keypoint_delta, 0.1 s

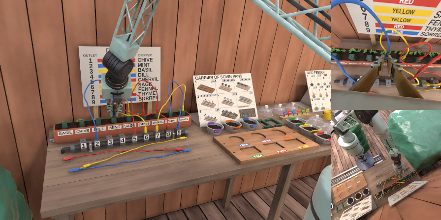R -221 460 1056, -18 81 56, 96 1 28, 11. Base. Camera 602, 2 38 92, 100 -6 0

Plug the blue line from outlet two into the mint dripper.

R499504503511500503489500497
